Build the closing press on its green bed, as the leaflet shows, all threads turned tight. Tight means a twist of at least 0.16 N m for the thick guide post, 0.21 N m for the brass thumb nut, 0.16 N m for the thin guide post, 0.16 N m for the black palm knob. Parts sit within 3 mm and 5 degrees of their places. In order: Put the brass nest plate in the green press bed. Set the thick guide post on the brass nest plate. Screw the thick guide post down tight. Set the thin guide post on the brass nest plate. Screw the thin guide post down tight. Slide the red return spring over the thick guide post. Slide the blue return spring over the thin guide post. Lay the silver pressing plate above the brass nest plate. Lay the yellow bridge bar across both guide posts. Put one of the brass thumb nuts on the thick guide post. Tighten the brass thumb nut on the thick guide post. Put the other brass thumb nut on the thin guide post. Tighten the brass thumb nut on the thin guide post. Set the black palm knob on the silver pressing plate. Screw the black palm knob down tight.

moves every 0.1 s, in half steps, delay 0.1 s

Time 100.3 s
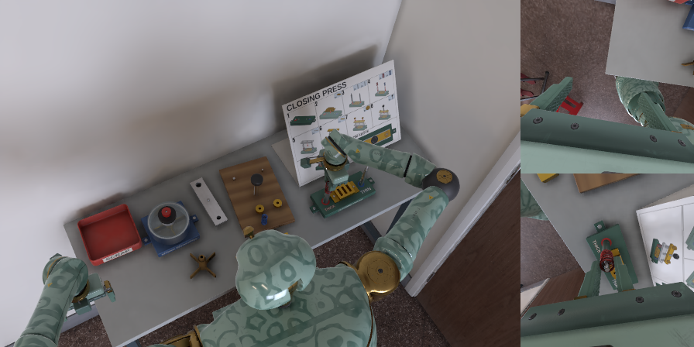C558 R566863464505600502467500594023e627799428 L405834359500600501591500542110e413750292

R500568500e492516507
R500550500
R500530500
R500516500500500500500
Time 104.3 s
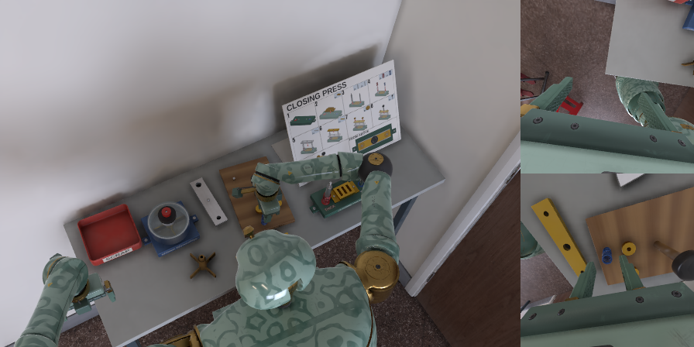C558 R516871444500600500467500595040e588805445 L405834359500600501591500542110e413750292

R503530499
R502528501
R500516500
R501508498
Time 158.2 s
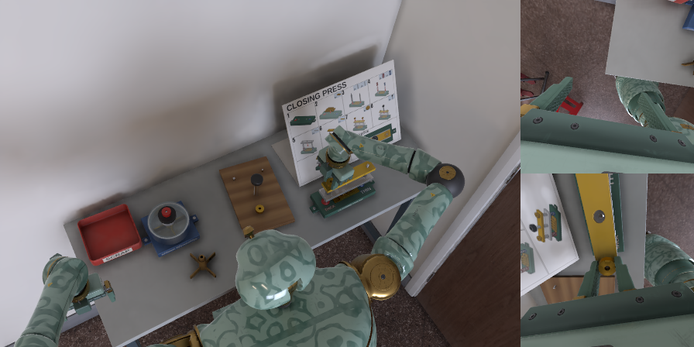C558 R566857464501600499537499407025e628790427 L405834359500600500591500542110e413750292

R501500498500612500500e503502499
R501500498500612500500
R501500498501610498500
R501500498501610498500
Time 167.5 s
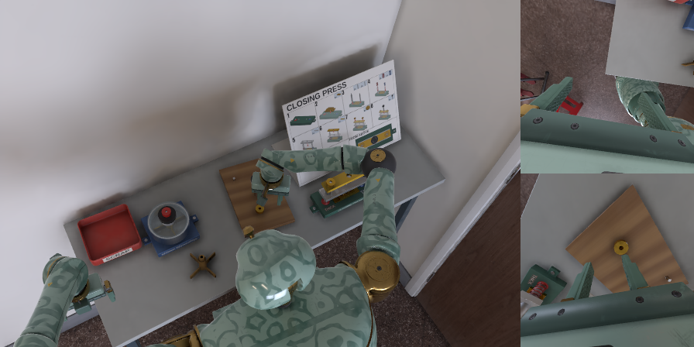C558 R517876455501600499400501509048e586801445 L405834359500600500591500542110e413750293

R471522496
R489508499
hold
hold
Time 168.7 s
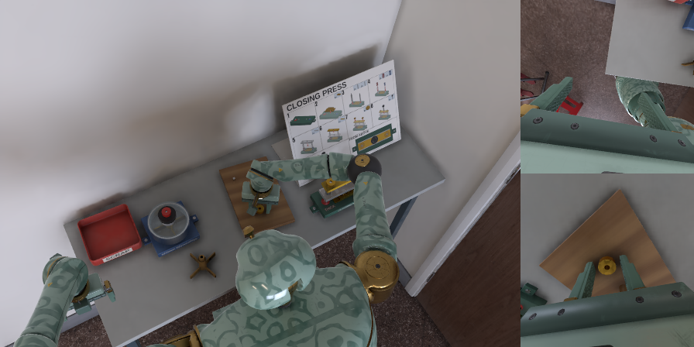C558 R513885455500600499400500509042e582807445 L405834359500600501591500542110e413750293

hold
R500500500502500501460
R500500500502500501460
R501498498500500500460
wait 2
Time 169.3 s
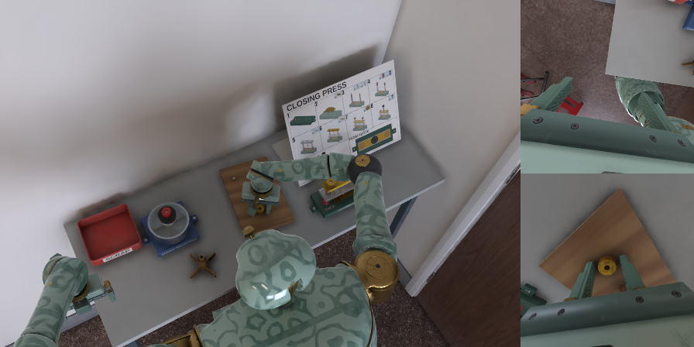C558 R513885455500600500400500509042e582807445 L405834359500600500591500542110e413750293

hold
R500500500500500500473
hold
R502484501500494500500
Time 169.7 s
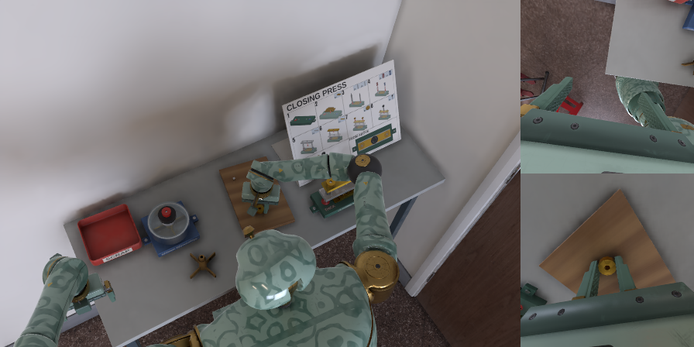C558 R513885455500600500400500509027e582807445 L405834359500600501591500542110e413750293

R504458502500484500500
R513430505500464500500
R534410509500440500500
R556406518500422500500
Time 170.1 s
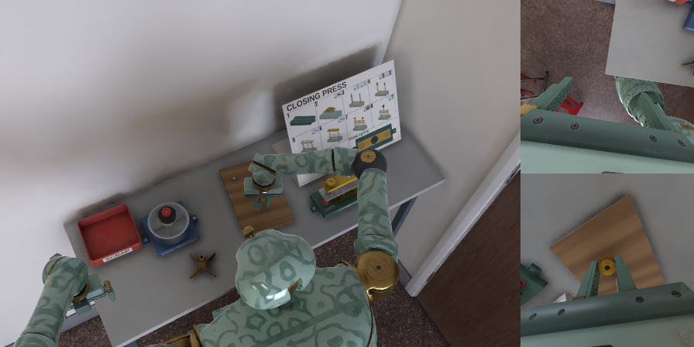C558 R515874456500600500401500488027e584802445 L405834359500600500591500542110e413750293

R574416528498412499500
R585430532498406499500
R590444532501402498500
R590456534501402498500
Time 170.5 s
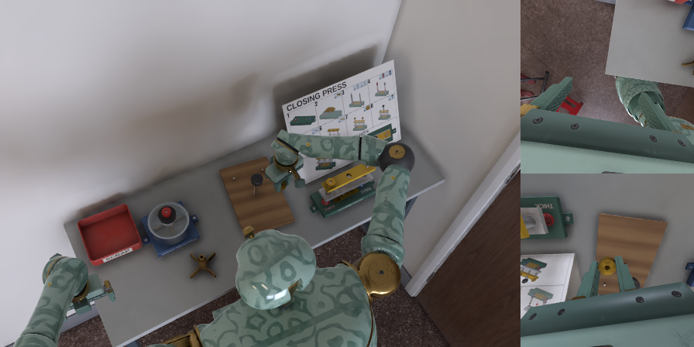C558 R534856463499600500438500422027e602787440 L405834359500600500591500542110e413750293

R592464535499402497500
R594470536500402500500e558478467 Le502500501
R595472534500402500500
R596472533501402498500
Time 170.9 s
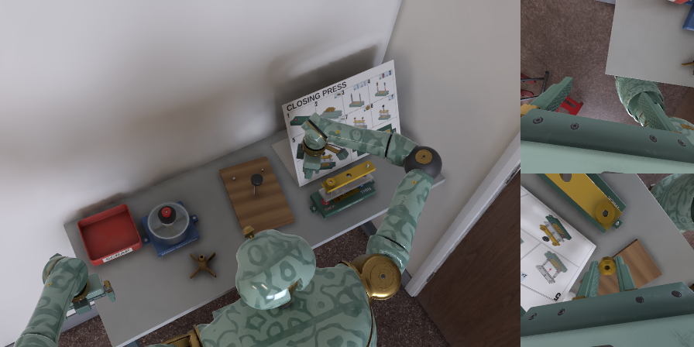C558 R554848471499600500508500400027e616783433 L405834359500600501591500542110e413750293

R598474534501402498500
R602482534501402498500
R609494533501404498500e546518468
R611508529502410496500e542528472
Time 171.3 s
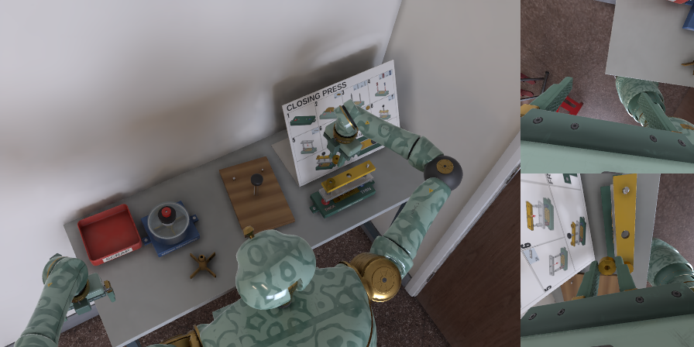C558 R573844478499600500567500426027e624783428 L405834359500600501591500542110e413750293

R609522526502418496500e539534473
R592526519501436498500e530528477
R568522513501458498500e517514484
R541514508501476498500
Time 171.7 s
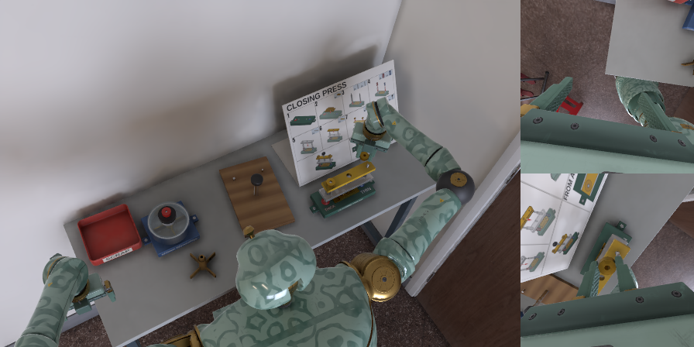C558 R594849483500600500596500471027e633789422 L405834359500600501591500542110e413750293

R517506502
hold
hold
R498502490
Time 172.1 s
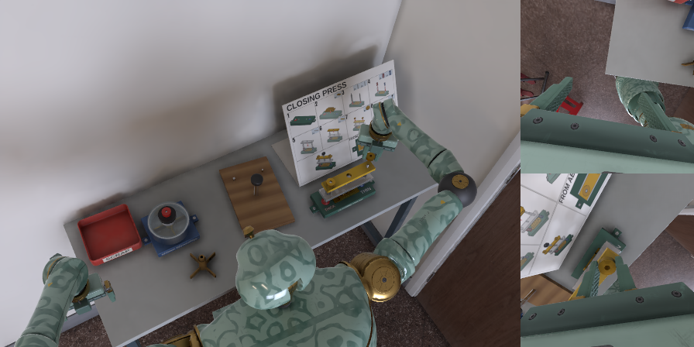C558 R598850484500600501598500478027e634790421 L405834359500600501591500542110e413750293

R496506482498500499500
R496510482
R498512490
R500512496
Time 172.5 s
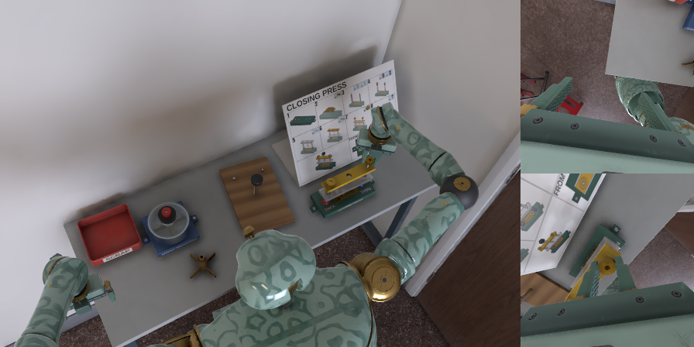C558 R597852481501600500598499478027e635791419 L405834359500600500591500542110e413750293

R501510498
R500508500
R500508500
R500510500
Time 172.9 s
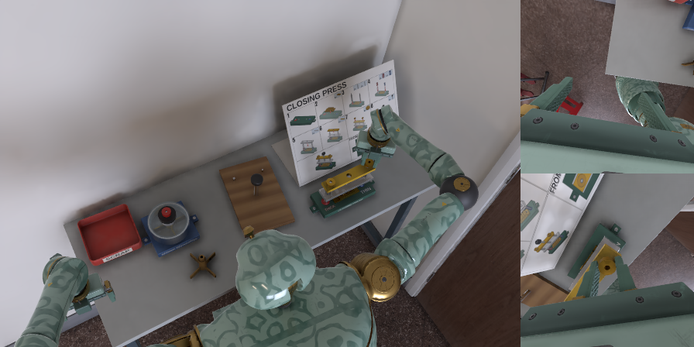C558 R597854481501600500598499478027e635792419 L405834359500600500591500542110e413750293

R501510498
hold
hold
R500504500500548500500
R500504500502598501500
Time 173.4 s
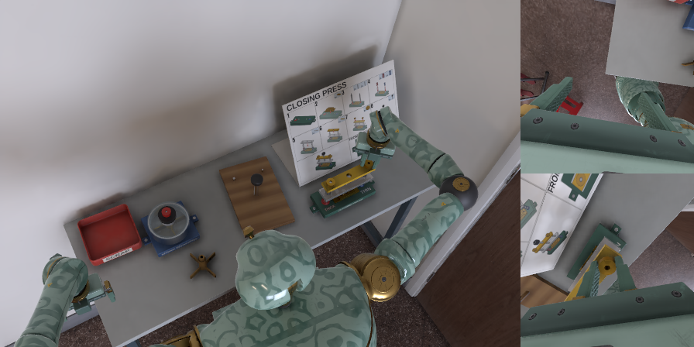C558 R597855481501600500598499478027e635792420 L405834359500600501591500542110e413750293

R500504500501616503500
R503502499501616503500
R501502498501616503500
R500502500501618503500
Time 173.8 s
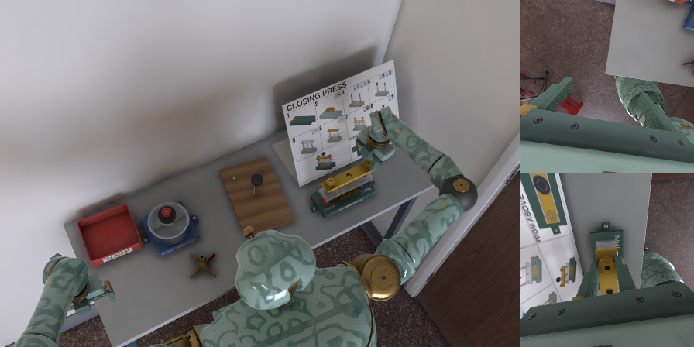C558 R597855481501600500552500415027e636794419 L405834359500600501591500542110e413750293

R500502500502618501500e503502499
R500502500502616501500
R500502500502616501500
R501502498502616501500
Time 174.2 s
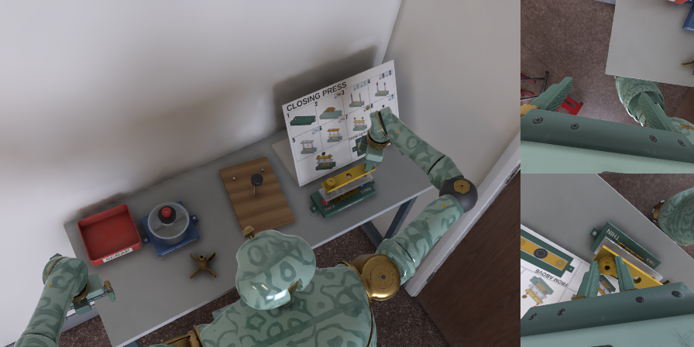C558 R597856481501600500467500406027e636794419 L405834359500600501591500542110e413750293

R501502498502616501500
R500502500500616500500e502496501
R500502500500616500500
R500502500500616500500
